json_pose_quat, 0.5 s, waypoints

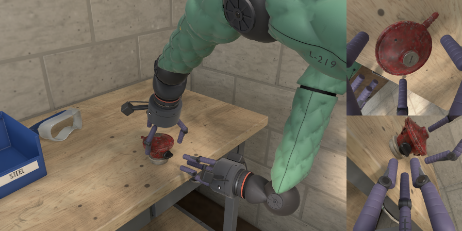R 634 8 37, 99 11 -7, 7 0 100, 22. L 735 18 69, 33 -8 -94, 92 -21 34, 102. Camera 211 474 491, 64 -63 -45, -71 -71 -2
{"right": {"position": [0.634, 0.008, 0.037], "rotation": [0.453, 0.488, 0.545, 0.510], "gripper": 0.022}, "left": {"position": [0.735, 0.018, 0.069], "rotation": [0.134, 0.771, 0.613, 0.105], "gripper": 0.102}}

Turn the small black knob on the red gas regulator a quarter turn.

{"right": {"position": [0.658, 0.011, 0.031]}, "left": {"position": [0.742, 0.016, 0.049], "rotation": [0.136, 0.771, 0.612, 0.109], "gripper": 0.078}}
